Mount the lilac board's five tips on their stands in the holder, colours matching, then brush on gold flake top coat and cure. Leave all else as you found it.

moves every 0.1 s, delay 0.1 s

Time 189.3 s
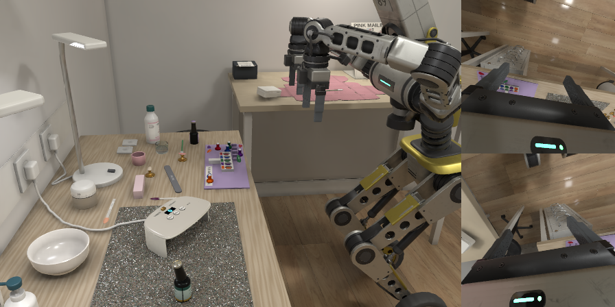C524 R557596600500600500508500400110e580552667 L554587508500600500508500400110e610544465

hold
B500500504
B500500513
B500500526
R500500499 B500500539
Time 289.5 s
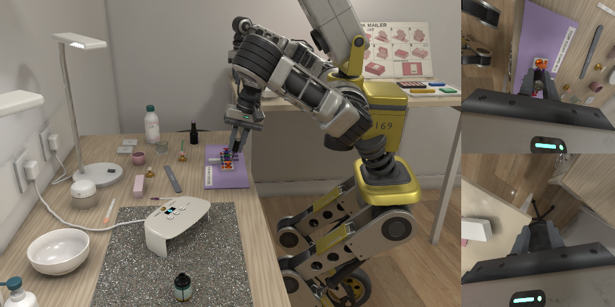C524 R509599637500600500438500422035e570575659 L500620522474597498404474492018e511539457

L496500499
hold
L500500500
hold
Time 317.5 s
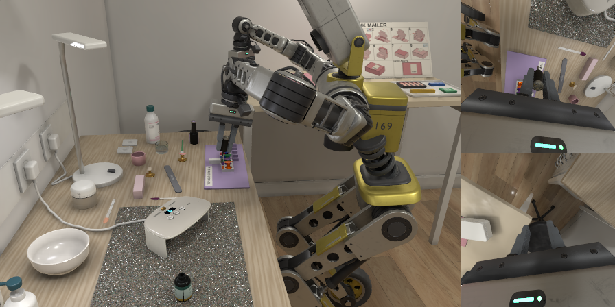C524 R509599637500600500438500422035e570575659 L495608504479598497403479492018e519546435

L509501563501500502500e476479560
L509501561501500503500e481483561
L508504557500500503500e485488559
L506514543500500502500
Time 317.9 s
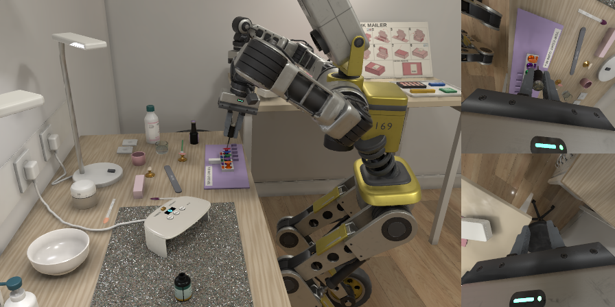C524 R509599637500600500438500422035e570575659 L499609529475597497403475492018e511538461

L504522528
L502522513
L501516504
L500508500
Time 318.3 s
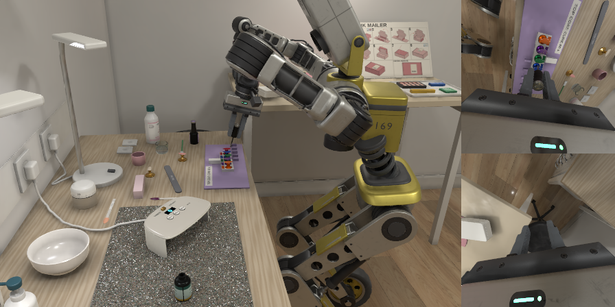C524 R509599637500600500438500422035e570575659 L501616536475597497404475492018e508541470

hold
L500500500
hold
hold
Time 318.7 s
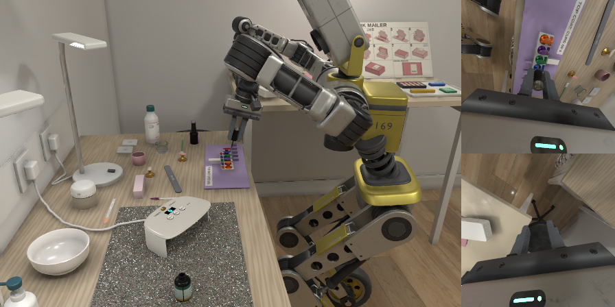C524 R509599637500600500438500422035e570575659 L500618536475597497404475492018e507541470

hold
hold
L500502498
L501504497
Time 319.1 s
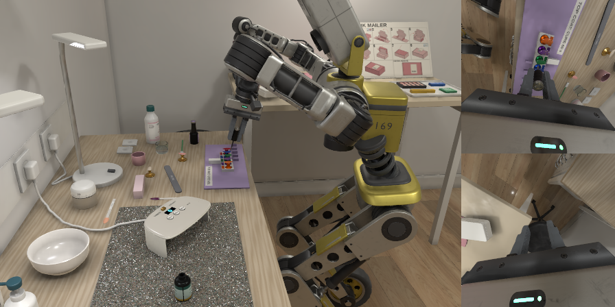C524 R509599637500600500438500422035e570575659 L500618536475597497404475492018e507541470

L501504496
L501504496501500501500
L500505497
L499505499
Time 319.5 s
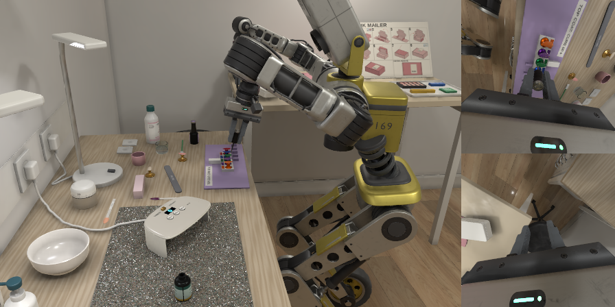C524 R509599637500600500438500422035e570575659 L501620534474596498404474492018e507542468

L496503500
L493500500
L491500499
L492500499
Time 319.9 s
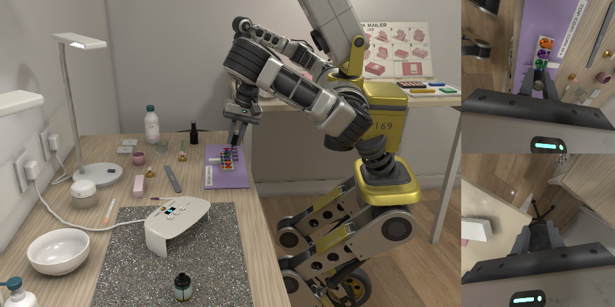C524 R509599637500600500438500422035e570575659 L499620534475597498404474492018e507543468

L495499499
L499498500
L506498500e503495503
L511500501
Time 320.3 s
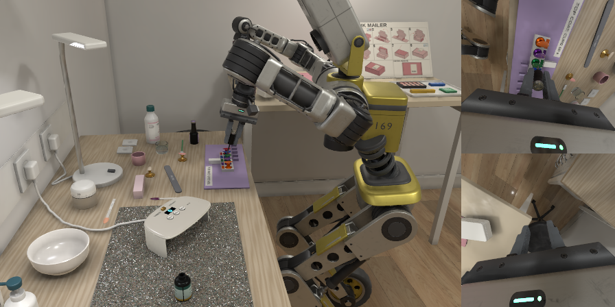C524 R509599637500600500438500422035e570575659 L499620534474597498404474492018e507542468

L508503501
L501504500
L496502499
L494500499
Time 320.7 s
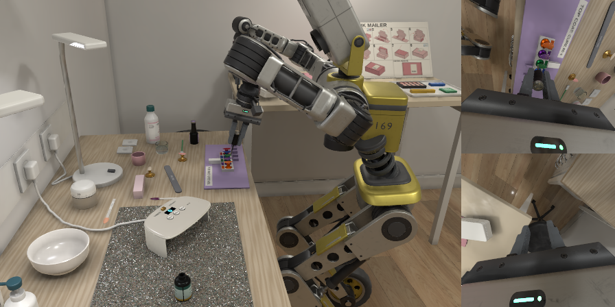C524 R509599637500600500438500422035e570575659 L500620534474597498404474492018e507542468

L492500499
L492500499
L495499500
L500498500
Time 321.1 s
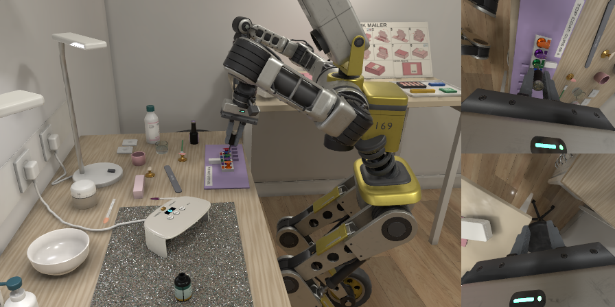C524 R509599637500600500438500422035e570575659 L498620534474597498404474492018e507543468

L506498501
L511500501
L508503501
L502504500
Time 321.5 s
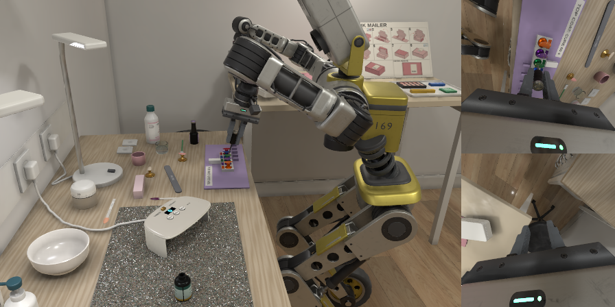C524 R509599637500600500438500422035e570575659 L501620534474596498404474492018e507542469

L496502500
L493500499
L492500499
L492500499
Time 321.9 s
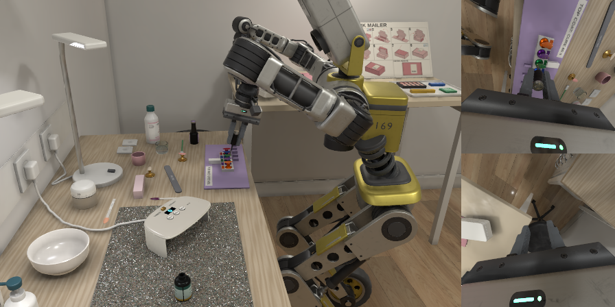C524 R509599637500600500438500422035e570575659 L499620534474597498404474492018e507543468

L494501499
hold
hold
L498499500500500497500
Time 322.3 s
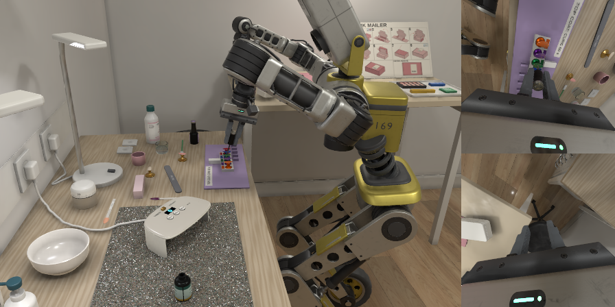C524 R509599637500600500438500422035e570575659 L498620534474597498404474492018e506543468

L496497499500501494500
L494497499501501489500
L493499499501500485500e495512493
L492500500502500483500e494514495
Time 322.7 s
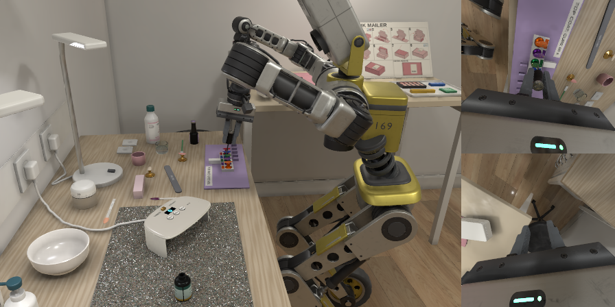C524 R509599637500600500438500422035e570575659 L496619534486599499401486492018e505547465

L492501500502500483500
L492500499502500483500
L492501499501500484500
L493501500501500486500
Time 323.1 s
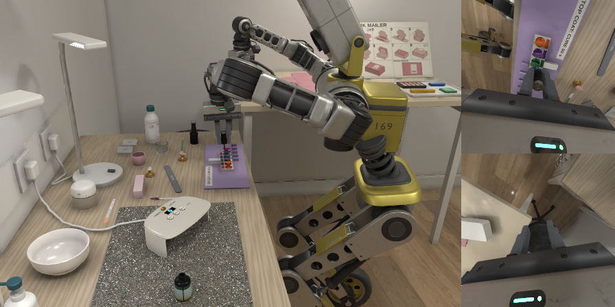C524 R509599637500600500438500422035e570576659 L492619534515599501401515492018e501554464

L495501500501500489500
L498502499501500494500
L500504500500500498500
L503503501
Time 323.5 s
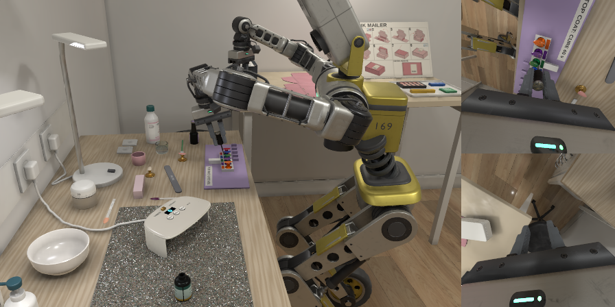C524 R509599637500600500438500422035e570576659 L491620534526597502404526493018e500558465

L505501501
L506500500
L506499500
L504498500
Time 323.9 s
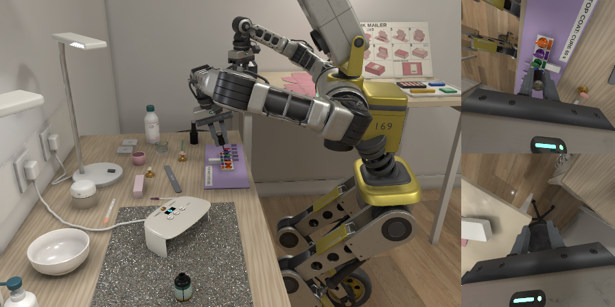C524 R509599637500600500438500422035e570576659 L492620534525597502403525493018e500558465

L500497500
L494498499
L491501499
L494504500e500499502
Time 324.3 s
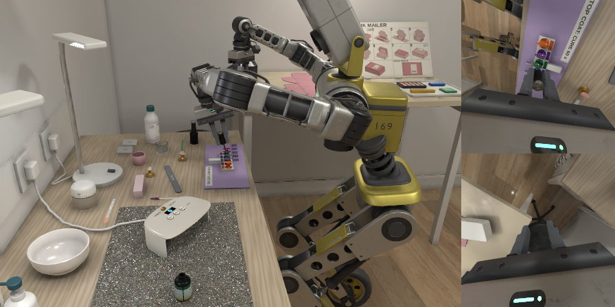C524 R509599637500600500438500422035e570576659 L491620534526597502404526493018e500558465

L499504500
L503501500
L505500500
L506500501
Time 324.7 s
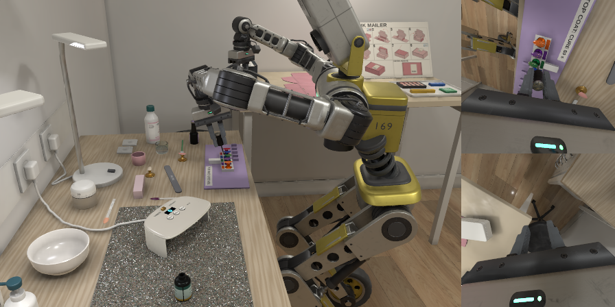C524 R509599637500600500438500422035e570575659 L491620534525597502404525492018e500557465

L507500501
hold
hold
hold
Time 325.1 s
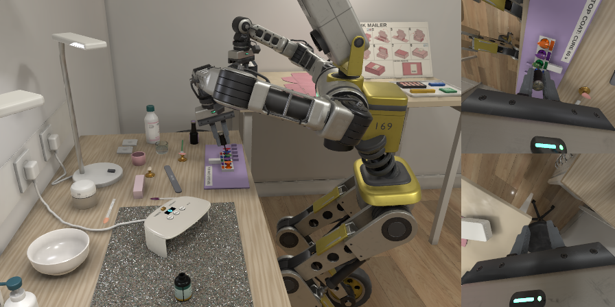C524 R509599637500600500438500422035e570575659 L493620534525597502404525493018e500557465

L500494500
L500486498
L499474492
L498468482500500501500
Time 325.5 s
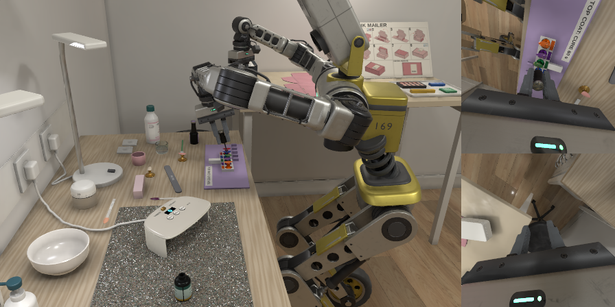C524 R509599637500600500438500422035e570576659 L493614532526597502404526493018e501555463

L496476462500500502500e514489467
L494490444499500503500e518496453
L493498435499500503500e522503447
L493500434499500503500e525508449
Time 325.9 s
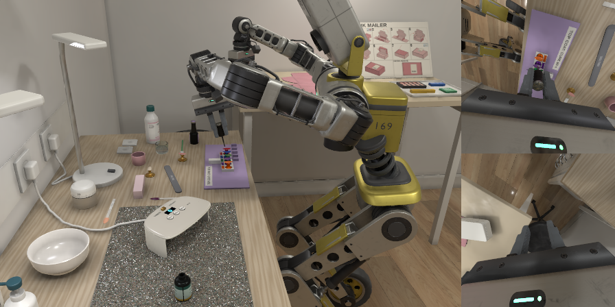C524 R509599637500600500438500422035e570575659 L490608511521598502403521492018e509553445

L493500434499500503500e528511452
L493500434499500503500e530513456
L493500434499500504500e532514460
L493500434499500504500e533516464
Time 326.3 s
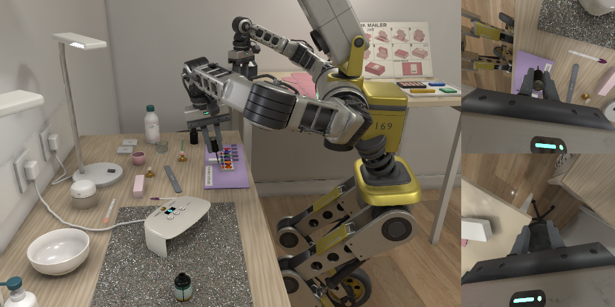C524 R509599637500600500438500422035e570575659 L487608486517598502402517492018e522559425

L492500434499500503500e532518469
L492500433499500503500e531518474
L492500433498500503500e528517479
L492500434498500504500e526515483
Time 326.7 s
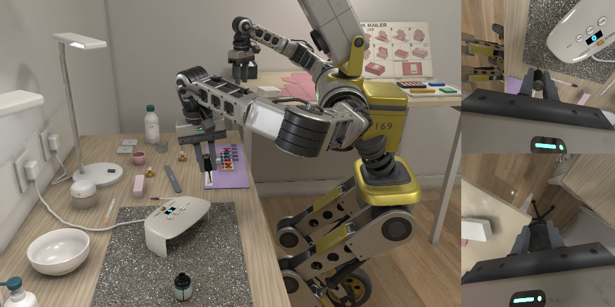C524 R509599637500600500438500422035e570575659 L484608458512599502401512492018e535566413

L492500434499500504500
L493500433499500504500
L492500433499500503500
L492500433498500503500
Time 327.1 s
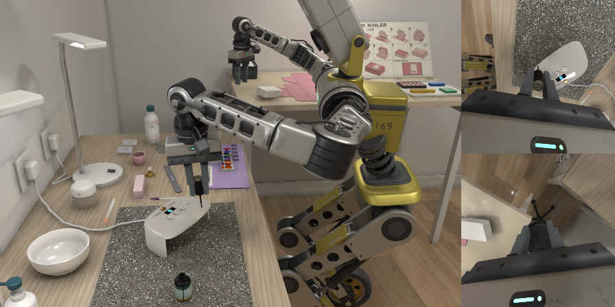C524 R509599637500600500438500422035e570575659 L481608429507600501401507492018e544572407

L492500433498500504500
L493500434499500504500
L493502441499500503500
L494505452498500502500
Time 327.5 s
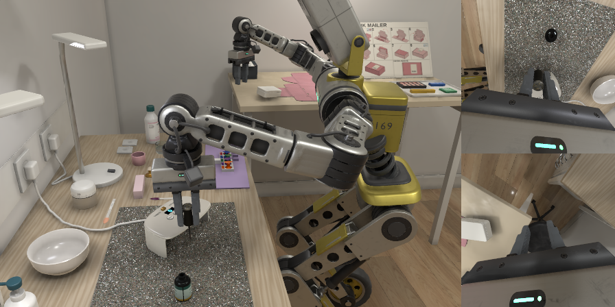C524 R509599637500600500438500422035e570575659 L477608401502600502400502492018e545574407

L495508471498501502500
L497511487
L499508496
hold
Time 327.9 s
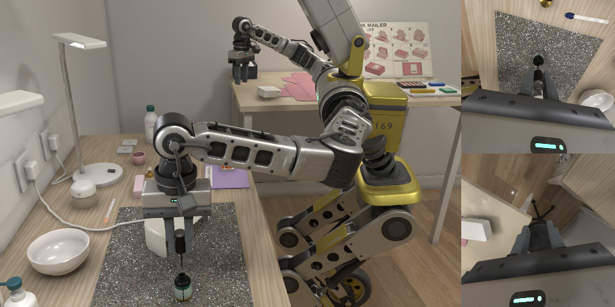C524 R509599637500600500438500422035e570575659 L476612391500600500400500492018e544574407

L499500501
hold
hold
hold
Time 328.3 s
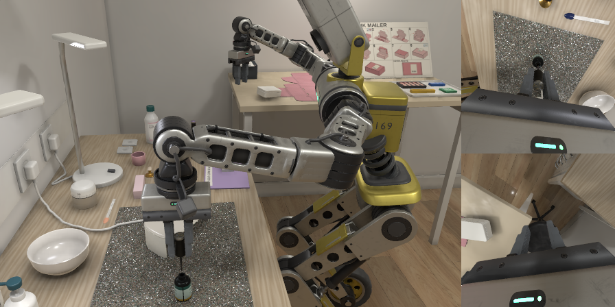C524 R509599637500600500438500422035e570575659 L476612391500600500400500492018e544574407

hold
L500503500
L500506500
L500507500
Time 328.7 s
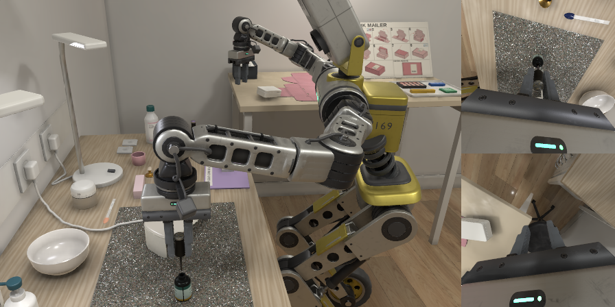C524 R509599637500600500438500422035e570575659 L476613391500600500400500492018e544575407

L500506500
L500505500
L500505500
hold
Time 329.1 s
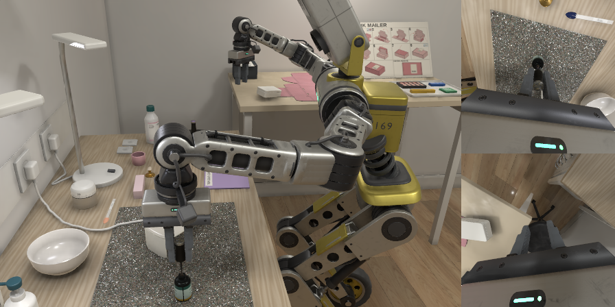C524 R509599637500600500438500422035e570575659 L476616391500600500400500492018e544575407

hold
hold
L500505500
L500510500
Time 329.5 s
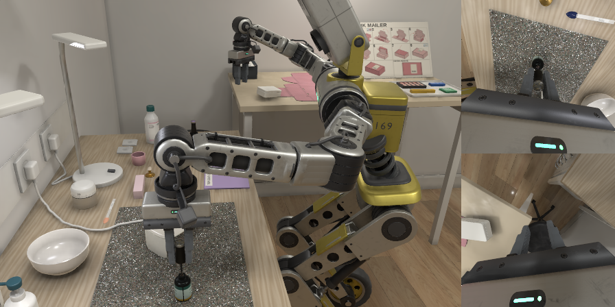C524 R509599637500600500438500422035e570575659 L476617391500600500400500492018e545576407

L500515500
L500517500
L499514499
L498508499
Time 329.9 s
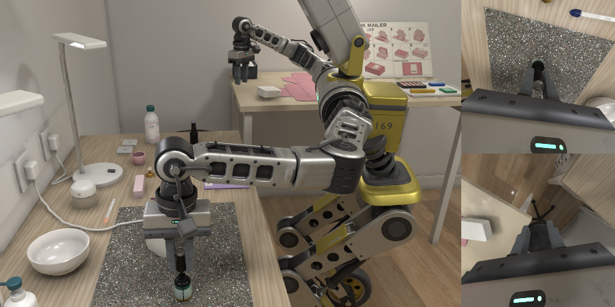C524 R509599637500600500438500422035e570575659 L476623391500600500400500492018e545577406

L499503499
L502501498
L503500500
L503500502
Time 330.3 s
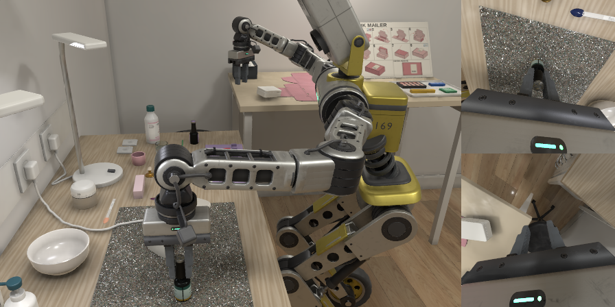C524 R509599637500600500438500422035e570575659 L476624390500600500400500492018e546577406

L500500503
L498499503
L498497501
L499495498
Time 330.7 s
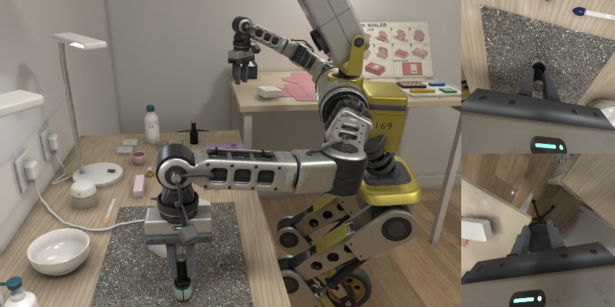C524 R509599637500600500438500422035e570575659 L476624391500600500400500492018e546577406

L500491498e499493502
L500488499e500493501
L500483500
L500481500
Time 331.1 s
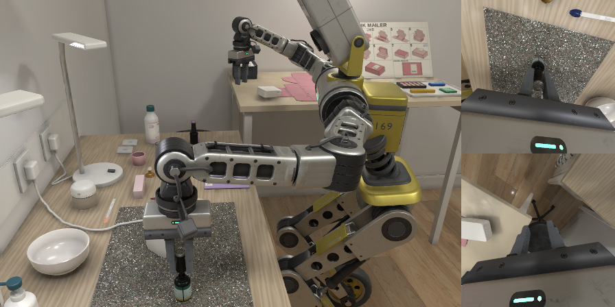C524 R509599637500600500438500422035e570576659 L476619391500600500400500492018e545575407

L500481500
L500484500
L500489500
L500493500
